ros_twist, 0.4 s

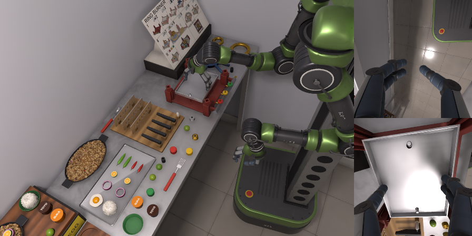R 520 -90 933, 4 -1 -100, -98 22 -4, 113, tips 0 -64 147, 12 66 147, -12 66 147. L 226 232 831, 36 -2 -93, -92 15 -36, 26, tips 0 22 145, 12 -21 146, -12 -21 146. Base. Camera 212 880 2011, 25 -54 -80, -95 -30 -9

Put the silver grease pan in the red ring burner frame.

right_twist: {linear: {x: -0.004, y: -0.001, z: -0.062}, angular: {x: 0.00, y: -0.01, z: 0.00}}
right_gripper: {position: 0.126}
right_thumb: {thumb_x: 0.000, thumb_y: -0.012, thumb_z: -0.007}
right_index: {index_x: 0.000, index_y: 0.008, index_z: -0.002}
right_middle: {middle_x: 0.000, middle_y: 0.006, middle_z: -0.003}
left_twist: {linear: {x: -0.004, y: 0.000, z: 0.001}, angular: {x: 0.00, y: -0.01, z: 0.00}}
left_gripper: {position: 0.026}
left_thumb: {thumb_x: 0.000, thumb_y: 0.000, thumb_z: 0.000}
left_index: {index_x: 0.000, index_y: 0.000, index_z: 0.000}
left_middle: {middle_x: 0.000, middle_y: 0.000, middle_z: 0.000}
cmd_vel: {linear: {x: 0.000, y: 0.000}, angular: {z: 0.000}}
